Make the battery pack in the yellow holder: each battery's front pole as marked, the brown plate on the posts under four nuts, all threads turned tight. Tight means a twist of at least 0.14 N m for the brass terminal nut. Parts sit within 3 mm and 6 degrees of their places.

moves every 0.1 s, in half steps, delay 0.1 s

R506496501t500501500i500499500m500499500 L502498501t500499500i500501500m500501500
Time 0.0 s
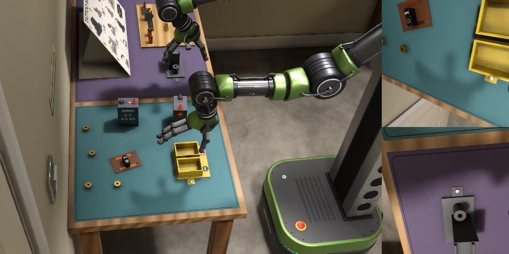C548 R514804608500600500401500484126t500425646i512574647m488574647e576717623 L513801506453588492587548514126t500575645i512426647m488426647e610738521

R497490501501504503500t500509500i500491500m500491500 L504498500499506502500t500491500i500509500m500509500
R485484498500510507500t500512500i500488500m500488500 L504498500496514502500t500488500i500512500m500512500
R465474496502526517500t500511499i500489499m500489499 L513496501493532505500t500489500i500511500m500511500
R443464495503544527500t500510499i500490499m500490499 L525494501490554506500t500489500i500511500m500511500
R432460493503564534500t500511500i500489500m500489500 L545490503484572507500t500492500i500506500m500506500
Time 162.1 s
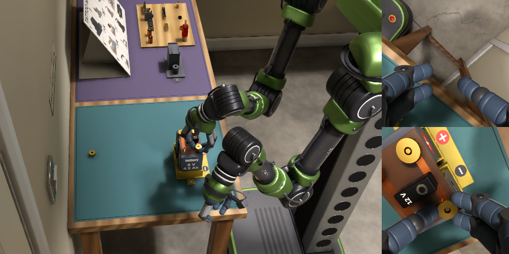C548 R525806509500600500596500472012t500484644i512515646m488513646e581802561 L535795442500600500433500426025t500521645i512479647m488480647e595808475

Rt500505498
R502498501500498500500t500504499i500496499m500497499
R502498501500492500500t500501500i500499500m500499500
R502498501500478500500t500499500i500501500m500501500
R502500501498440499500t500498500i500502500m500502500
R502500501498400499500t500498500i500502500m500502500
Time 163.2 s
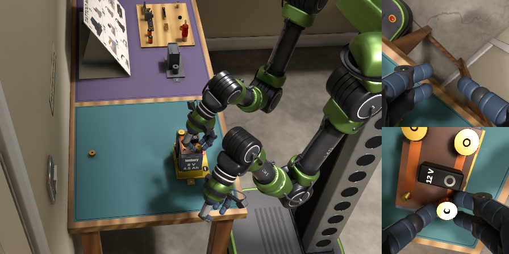C548 R525806508500600501585500552013t500485644i512515646m488514646e582805569 L535795442500600500433500426025t500521645i512479647m488480647e595808475

R501498503500578500500t500512495i500490496m500489496
R501498503500618500500t500509497i500493498m500491497
R501496503499632502500
R501496503499610502500t500508497i500494498m500492497
R501496503501574503500t500507497i500495498m500494498
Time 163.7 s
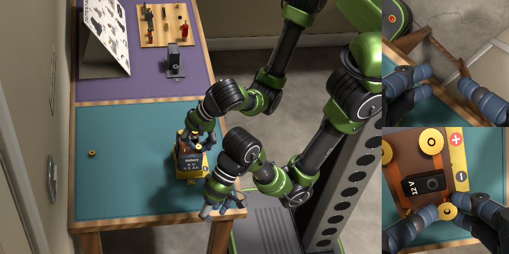C548 R525806509501600500600499496012t500485644i512514646m488514646e582804564 L535795442500600500433500426025t500521645i512479647m488480647e595808475

R502496501501534503500t500502499i500498499m500498499
R502498501500498500500t500499500i500501500m500501500
R502498501500448500500t500498500i500502500m500502500
R502498501500402500500
R502498501500370500500t500499500
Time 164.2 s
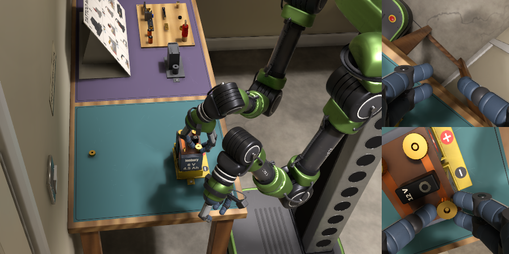C548 R525806508501600500599499489016t500482644i512516646m488516646e581803562 L535795442500600500433500426025t500521645i512479647m488480647e595808475

R502498501497364501500t500498501i500501501m500502501
R502498501496402502500t500507498i500494499m500494499
R502498501496454502500t500516493i500487495m500487495
R502498501499524502500t500500501i500499500m500499500
R501498503500578500500t500506498i500494498m500495498
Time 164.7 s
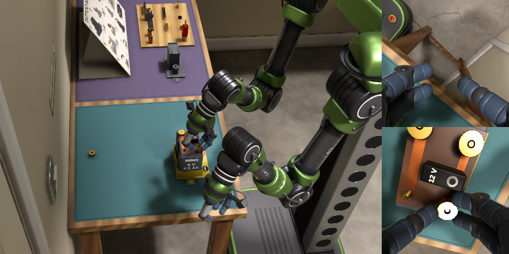C548 R525806508500600500585500552012t500485644i512514646m488514645e582805569 L535795442500600500433500426025t500521645i512479647m488480647e595808475

R501498503500618500500t500514494i500488496m500489496
R501498503499632502500t500517492i500487495m500487495
R501498503501610503500t500516493
R502496501501574503500t500511496i500492497m500491497
R502496501501534503500t500503499i500497499m500497499
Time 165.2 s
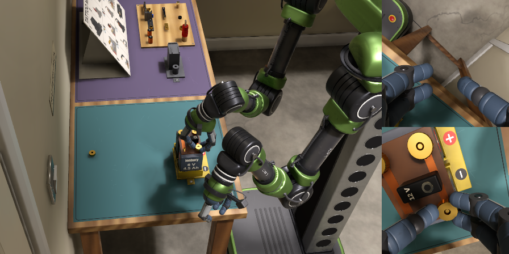C548 R525806509501600500599499484011t500485644i512513646m488514646e581803563 L535795442500600500433500426025t500521645i512479647m488480647e595808475

R500498500500498500500t500499500i500501500m500501500
R500498500500448500500t500498500i500502500m500502500
R501498498500402500500t500498500m500502500
R503498499500370500500
R503498499497364501500t500501502i500501501m500499501
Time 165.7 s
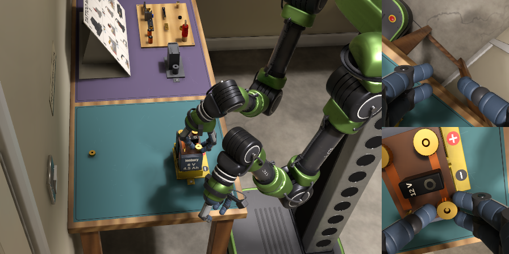C548 R525806508501600501600499507017t500482644i512516646m488516646e581803563 L535795442500600500433500426025t500521645i512479647m488480647e595808475

R502498501496402502500t500502500i500497500m500497500
R501498503496456502500t500512495i500489496m500490496
R501498503499524502500t500521490i500481493m500483493
R501498503500578500500t500514494i500486495m500488495
R501498503500618500500t500512496i500488496m500490497
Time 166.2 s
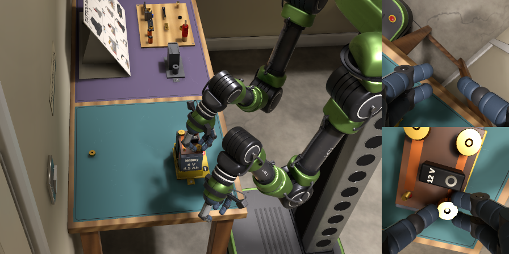C548 R525806508500600500589499545011t500485643i512514646m488513645e582805568 L535795442500600500433500426025t500521645i512479647m488480647e595808475

R500498504499632502500t500511496i500489496m500492497
R501496503501610503500t500510496i500490496m500493497
R501496503501574503500t500509497i500491497m500494498
R501496503501540503500t500508497i500492497
Rt500506498i500493498m500496499
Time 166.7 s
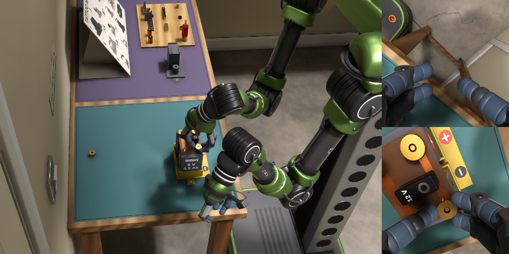C548 R525806508500600500597500477011t500485644i512514646m488513646e581803561 L535795441500600500433500426025t500521645i512479647m488480647e595808475

Rt500505499i500494498m500497499
R501498503500502500500t500505498
Rt500504499i500494498
Ri500495498m500497499
Rt500503499i500496498m500498499
R501498503500492500500t500501500i500499500m500499500
R502498501500478500500t500499500i500501500m500501500
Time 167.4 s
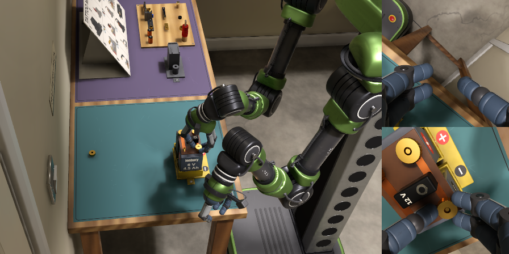C548 R525806509500600500596500472013t500484644i512515646m488514646e581802561 L535795442500600500433500426025t500521645i512479647m488480647e595808475

R502500501500440500500t500498500i500502500m500502500
R502500501498400499500t500497500i500502500m500503500
R503500502498370499500
R503498502497364501500t500502501i500499500m500499501
R502496501496402502500t500506499i500494498m500495499
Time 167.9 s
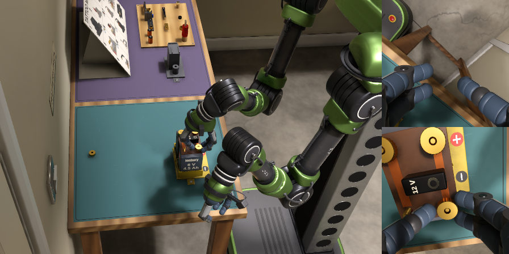C548 R525806508501600501599499516019t500481645i512518647m488517646e582804565 L535795442500600500433500426025t500521645i512479647m488480647e595808475

R502496501498456503500t500501501i500497500m500498500
R502498501499524502500t500504498i500495498m500496498
R502498501500578500500t500511495i500491497m500490496
R501498503500616500500t500514494i500490496m500489496
R501498503500632500500t500511496i500493498m500491497
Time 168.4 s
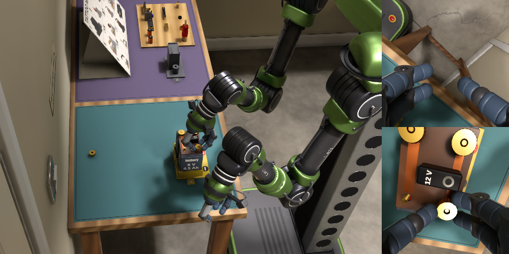C548 R525806508501600500592499539013t500484645i512514646m488514646e582805567 L535795442500600500433500426025t500521645i512479647m488480647e595808475

R502496501501610503500
R502496501501576503500t500507497i500495498m500494498
R502496501501534503500t500502499i500498499m500498499
R500498500499498502500t500499500i500500499m500501500
R500498500500448500500t500498500i500502500m500502500
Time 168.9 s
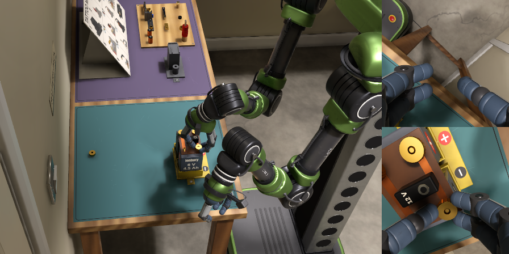C548 R525806509501600500597500476013t500484644i512514646m488515646e581802561 L535795442500600500433500426025t500521645i512479647m488480647e595808475

R500498500500404500500t500498500i500502500m500502500
R502498501500372500500
R502498501497366501500t500502501i500501500m500499500
R502498501496402502500t500506498i500495498m500494498
R502498501496456502500t500515494i500487496m500487496
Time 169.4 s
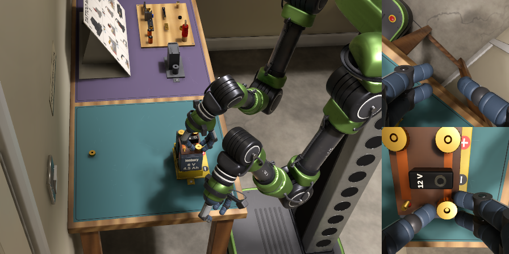C548 R525806508501600501594498535017t500482645i512517646m488516646e582805567 L535795442500600500433500426025t500521645i512479647m488480647e595808475

R502498501499524502500t500517492i500485495m500486495
R502498504500578500500t500514493i500488495m500488495
R501498503500616500500t500512495i500490496m500490496
R501498503500632500500t500509497i500492498m500493498
R501496503501610503500i500493498
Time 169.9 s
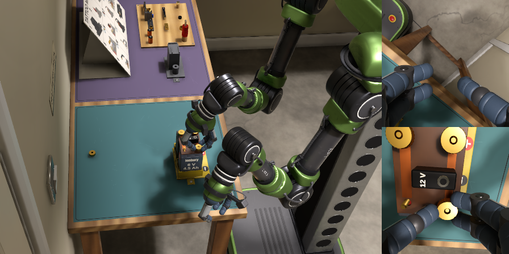C548 R525806508501600500599499514011t500485644i512514645m488513645e582804564 L535795441500600500433500426025t500521645i512479647m488480647e595808475

R501496503501574503500t500507498i500495499m500495499
R501498503501532503500t500503499i500498499m500498499
R502498501500496500500t500499499i500500499m500500499
R502498501500448500500t500498499i500502499m500502499
R502498501500402500500
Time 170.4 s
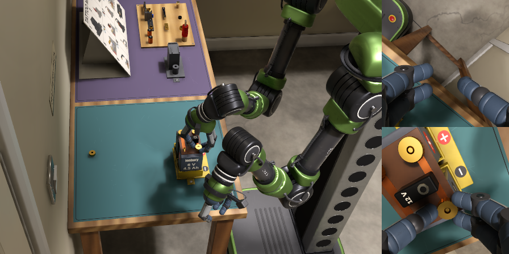C548 R525806509500600500597500477014t500484644i512515646m488514646e581802561 L535795442500600500433500426025t500521645i512479647m488480647e595808475

R502498501500370500500m500501500
R502498501499364502500t500500502i500502501m500503501
R502498501496402502500i500503501
R502498501496456502500t500501502
R502498501497524501500t500502499i500497499m500497499
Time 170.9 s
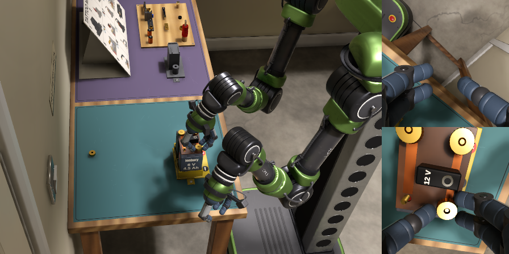C548 R525806508500600501586499551019t500482645i512518646m488518646e582805569 L535795442500600500433500426025t500521645i512479647m488480647e595808475

R502498501500578500500t500512495i500489497m500489497
R501498503500618500500t500502499i500500501m500500501
R501498503502632501500t500509497i500496499m500495499
R501498503501610503500t500517493i500490496m500490496
R502498504501574503500t500519491i500487494m500487494
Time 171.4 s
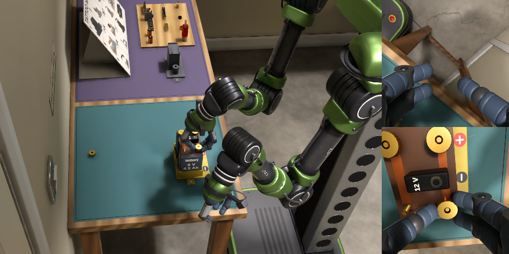C548 R525806508501600500600499505014t500484644i512516646m488515646e582804564 L535795441500600500433500426025t500521645i512479647m488480647e595808475

R502498504499540502500t500517493m500489496
Rt500514494i500489496m500491497
Rt500513495m500492498
Ri500490497m500492497
Rt500512495i500491497m500493497
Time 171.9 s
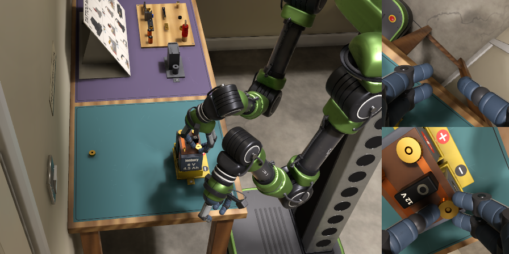C548 R525806508500600500596500472011t500486644i512515645m488513645e581802561 L535795442500600500433500426025t500521645i512479647m488480647e595808475

Rt500511496m500494497
Rt500508497i500494498m500496498
R503498502500492500500t500503499i500498499m500498499
R503498502500478500500t500499500i500501500m500501500
R503498502500440500500t500498500i500502500m500502500
R503498502500400500500t500498500i500502500m500503500
R503498502500370500500m500502500
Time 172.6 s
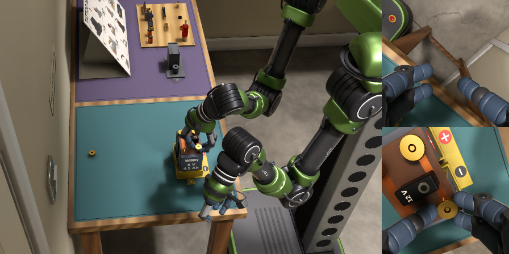C548 R525806508501600500599499483015t500484645i512517646m488515645e581803562 L535795442500600500433500426025t500521645i512479647m488480647e595808475

R503498499499364502500t500498501i500498501m500499501
R503498499496402502500t500504499i500498500m500498500
R500498500496456502500t500514495i500491497m500491497
R501498503499524502500t500523489i500484493m500484493
R501498503500578500500t500520490m500485494
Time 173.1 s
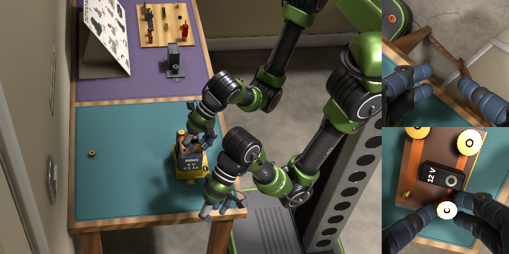C548 R525806508500600500585499552014t500484644i512516646m488514646e582805569 L535795442500600500433500426025t500521645i512479647m488480647e595808475

R502496504500618500500t500517492i500487495
R502496504499632502500t500516493i500489496m500486495
R502496504501610503500m500487495
R502496501501576503500t500512496i500492498m500490497
R502496501501536503500t500504499i500497499m500497499
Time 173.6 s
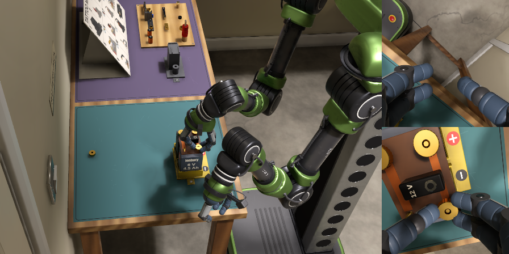C548 R525806509501600500600499490011t500486644i512514645m488514645e581803563 L535795442500600500433500426025t500521645i512479647m488480647e595808475

R502496501499500502500t500499500i500501500m500501500
R502498501500448500500t500498500i500502500m500502500
R503498499500402500500t500499499i500501499
R503498499500372500500
R503498499497366501500t500498501i500498501m500499501
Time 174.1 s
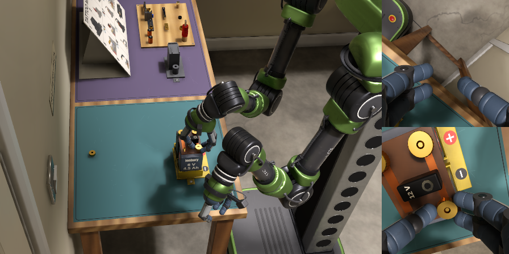C548 R525806508501600501600499498016t500483644i512516646m488516646e582803563 L535795442500600500433500426025t500521645i512479647m488480647e595808475

R502498501496402502500t500506499i500496500m500495499
R502498501496454502500t500515494i500489497m500488496
R501498503499524502500t500519491i500486494m500486494
R501498503500578500500t500511495i500491496m500492496
R500498504500618500500t500511496i500490497m500491497
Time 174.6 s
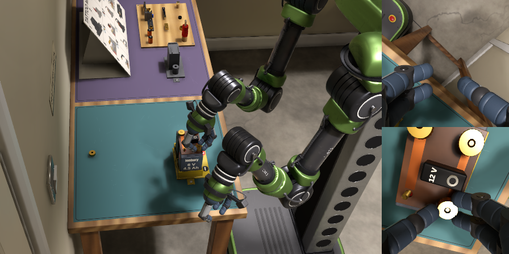C548 R525806508500600500587500550011t500485643i512515646m488513645e582805568 L535795442500600500433500426025t500521645i512479647m488480647e595808475

R501498505499632502500
R502496504501610503500
R501496503501574503500t500509497i500493498m500493498
R501496503502532501500t500503499i500498499m500498499
R501498503500496500500t500499500i500501500m500501500
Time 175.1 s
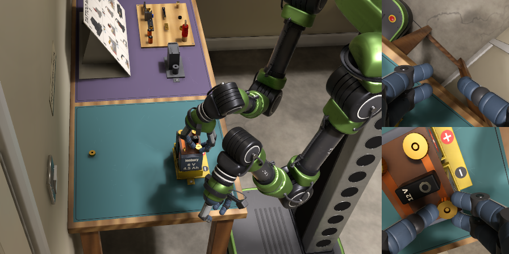C548 R525806508500600500597500477012t500485644i512515646m488513646e581802561 L535795441500600500433500426025t500521645i512479647m488480647e595808475

R502498501500446500500t500498500i500502500m500502500
R502498501500402500500
R503500502500370500500
R502498501497364501500t500498501m500501500
R503498499496402502500t500507498i500494498m500494498
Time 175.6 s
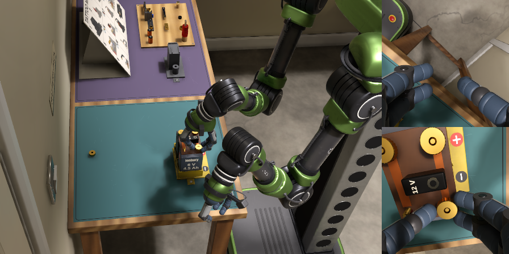C548 R525806508501600501599499516017t500482644i512517646m488515646e582804565 L535795442500600500433500426025t500521645i512479647m488480647e595808475

R503496499496456502500t500516493i500487495m500487495
R502498501499524502500t500522489i500482492m500482492
R501498503500578500500t500515493i500487495m500487495
R501498503500618500500t500514494m500487495
R501498503499632502500t500515493i500487495m500485494
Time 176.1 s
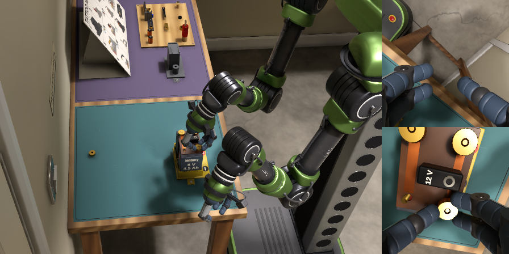C548 R525806508501600501592499539011t500485643i512514645m488514645e582805567 L535795442500600500433500426025t500521645i512479647m488480647e595808475

R501496503501610503500t500516493
R501496503501576503500
R502496501501542503500
hold
hold
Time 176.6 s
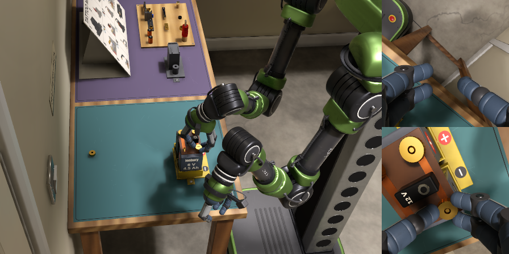C548 R525806509501600500597500475011t500485643i512514645m488513645e581802561 L535795442500600500433500426025t500521645i512479647m488480647e595808475

Rt500515494
hold
hold
R502498501500492500500t500508497i500494498m500493498
R502498501500478500500t500501500i500500501m500501500
R502498501498440499500t500499500i500501500m500502500
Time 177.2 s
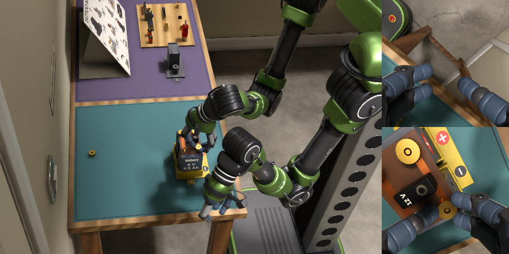C548 R525806509500600500596500473011t500485643i512514645m488513645e581802561 L535795442500600500433500426025t500521645i512479647m488480647e595808475

R502498501498400499500i500501500
R502500501498370499500t500500499i500500499
R502498501499364502500t500497501i500501500m500502501
R502498501498402503500t500506499i500494499m500495499
R502496501498456503500t500515495i500487496m500488496
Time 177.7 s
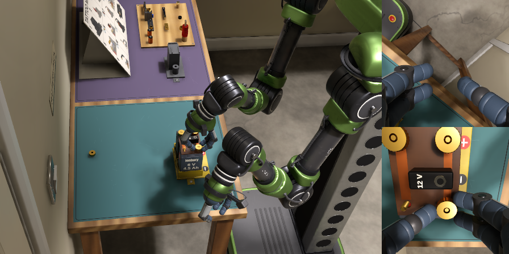C548 R526806508501600501594498535017t500482644i512516646m488516646e582805567 L535795442500600500433500426025t500521645i512479647m488480647e595808475

R502498501499524502500t500522490i500482493m500482493
R501498503500578500500t500518491i500484493m500485493
R501498503500618500500t500517492i500485494m500486494
R500498504500632500500t500514494i500486495m500488496
R501498503499610502500t500513495i500487495m500489496
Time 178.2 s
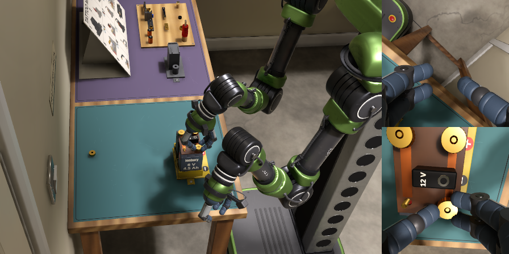C548 R525806508501600501597499523010t500486643i512514646m488513645e582804566 L535795441500600500433500426025t500521645i512479647m488480647e595808475

R501498503499574502500t500510496i500490496m500492497
R501498503501532503500t500503499i500496499m500497499
R502498501502496501500t500499500i500501500m500501500
R502498501500446500500t500498500i500502500m500502500
R502500501500402500500
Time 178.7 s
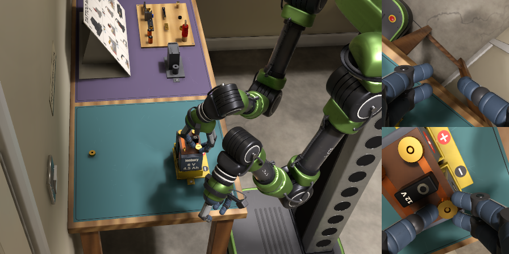C548 R525806509500600500597500476013t500484644i512515646m488514646e581802561 L535795442500600500433500426025t500521645i512479647m488480647e595808475

R503500502498370499500
R503498502497364501500t500497501
R502498501496402502500t500506498i500493498m500494498
R502496501496456502500t500516494i500486495m500487495
R500498500499524502500t500522490i500482493m500482493
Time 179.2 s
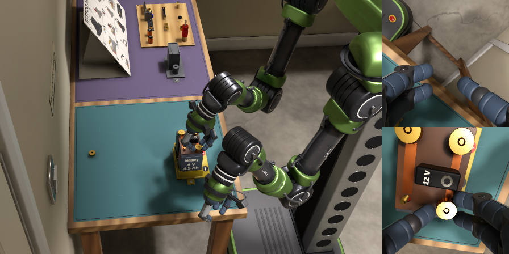C548 R526806508501600501588499548016t500482644i512515646m488515646e582805568 L535795442500600500433500426025t500521645i512479647m488480647e595808475

R501498503500578500500t500516493i500486494m500486494
R501498503500618500500t500514494i500487495m500486495
R501498503499632502500t500515494m500485494
R501498503501610503500
R502498501501574503500t500512495i500490496m500489495
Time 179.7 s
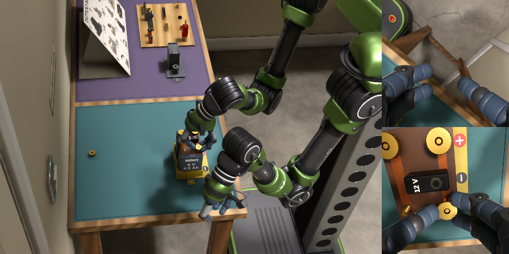C548 R525806509501600500600499505011t500485643i512513645m488513645e582804564 L535795442500600500433500426025t500521645i512479647m488480647e595808475

R500498500501534503500t500504499i500496499m500496499
R500498500500498500500t500499500i500501500m500501500
R500498500500448500500t500498500i500501500m500502500
R502498501500402500500
R502500501500370500500
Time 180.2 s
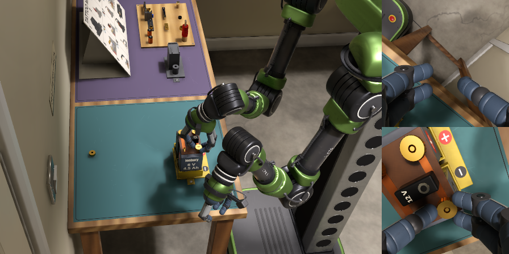C548 R525806508501600500599499483015t500483644i512516646m488515646e581803562 L535795442500600500433500426025t500521645i512479647m488480647e595808475

R502498501499364502500t500496502i500501500m500502501
R502498501496402502500t500505499i500494498m500495499
R502496501496456502500t500515494i500487495m500487495
R502498501499524502500t500522489i500481492m500482492
R501498503500578500500t500515494i500486495m500487495
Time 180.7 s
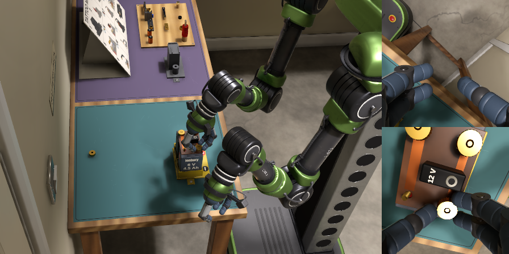C548 R525806508500600500585500552012t500484644i512514646m488514646e582805569 L535795442500600500433500426025t500521645i512479647m488480647e595808475

R501498503500618500500
R501498503500632500500i500486495
R501498503501610503500
R501498503501576503500t500516493i500486494m500487495
hold
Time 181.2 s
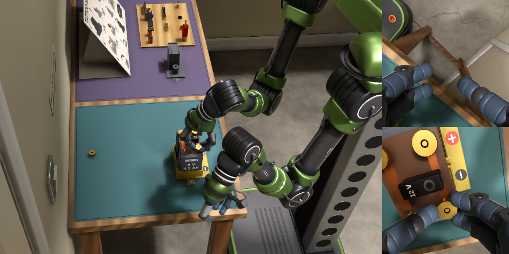C548 R525806509501600500599499484011t500485643i512513646m488513645e581803561 L535795442500600500433500426025t500521645i512479647m488480647e595808475

Rt500514494i500487494m500489495
Rt500513495i500487495m500489496
Rt500512495
Ri500488495m500490496
Rt500512496
Rt500509497i500491497m500492497
R502498501500492500500t500503499i500497499m500497499
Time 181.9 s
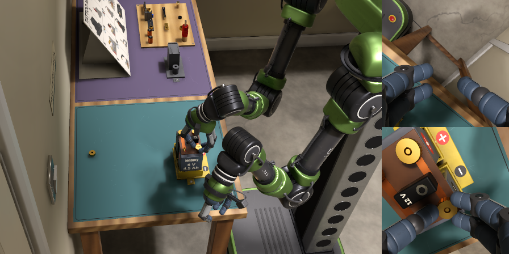C548 R525806509500600500596500472011t500485643i512514646m488513646e581802561 L535795442500600500433500426025t500521645i512479647m488480647e595808475

R502498501500478500500t500499500i500501500m500501500
R502500501500440500500t500498500i500502500m500502500
R502500501498400499500
R503500502498370499500
R502498501497364501500t500497501
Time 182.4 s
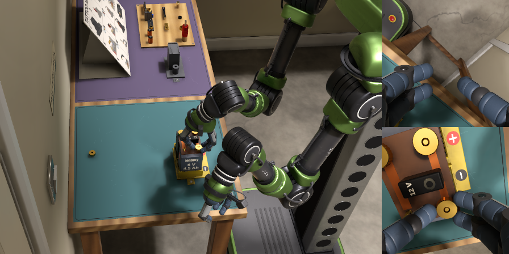C548 R525806508501600501600499507016t500482644i512517646m488515646e582803563 L535795441500600500433500426025t500521645i512479647m488480647e595808475

R502498501496402502500t500506498i500493497m500494498
R500496500496456502500t500516494i500486495m500487495
R501498503499524502500t500522490i500482493m500482493
R501498503500578500500t500519491m500483493
R501498503500618500500t500518492
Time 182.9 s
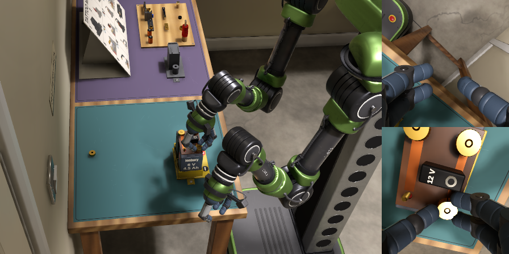C548 R525806508501600500589499545011t500485643i512513645m488513645e582805568 L535795442500600500433500426025t500521645i512479647m488480647e595808475

R501498503499632502500t500516493i500485494
R501498503501610503500m500485494
R501498503501574503500t500512496i500489496m500489496
R501498503501532503500t500504499i500496499m500496499
R501498503500496500500t500499500i500501500m500501500
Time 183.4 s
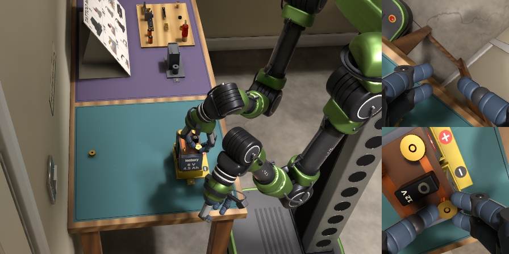C548 R525806509500600500597500476012t500485643i512514646m488513646e581802561 L535795442500600500433500426025t500521645i512479647m488480647e595808475

R502498501500446500500t500499500i500501500m500502500
R502498501500402500500
R502500501500370500500
R503498499499364502500t500500501i500498500m500499500
R502498501497402501500t500509497i500491497m500491497
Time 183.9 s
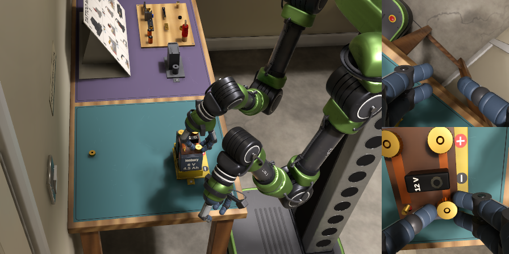C548 R525806508501600501597499526016t500483644i512516646m488515646e582804565 L535795442500600500433500426025t500521645i512479647m488480647e595808475

R502496501496456502500t500518492i500484494m500484494
R501498503497524501500t500520490i500483493m500484493
R501498503500578500500t500518492i500485494m500485494
R501498503500618500500t500516493i500487494
R501498503501632503500t500515494i500488495m500486495
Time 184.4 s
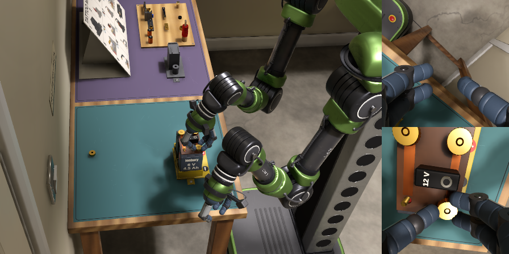C548 R525806509501600500597499523010t500485643i512513645m488513646e582805566 L535795442500600500433500426025t500521645i512479647m488480647e595808475

R502498501501610503500t500514495i500489496m500487495
R502498501501574503500t500510496i500492497m500490496
R502498501499534502500t500504499i500497499m500497499
R500498500500498500500t500499500i500501500m500501500
R500498500500448500500t500498500i500502500m500502500
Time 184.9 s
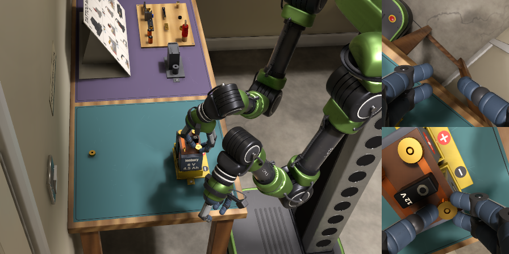C548 R525806509500600500597500475012t500484644i512514646m488514646e581802561 L535795442500600500433500426025t500521645i512479647m488480647e595808475

R500498500500402500500
R503498499500370500500
R503498499499364502500t500500502i500501501m500501501
R502498501496402502500t500501502
R502498501496454502500t500501500i500497499m500498499
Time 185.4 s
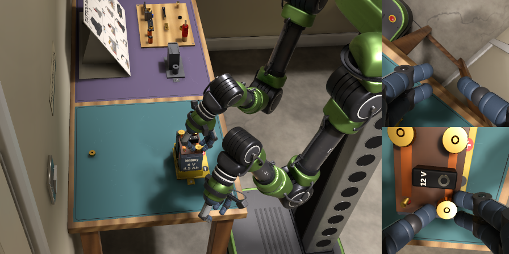C548 R526806508501600501588499548017t500482645i512517647m488516647e582805568 L535795442500600500433500426025t500521645i512479647m488480647e595808475

R501498503497524501500t500512495i500487496m500488496
R501498503500578500500t500519491i500482493m500482493
R501498503500618500500t500513495i500487496m500488496
R500498504502632501500t500511495i500490496m500491497
R501496503501610503500t500510497i500491497m500493498
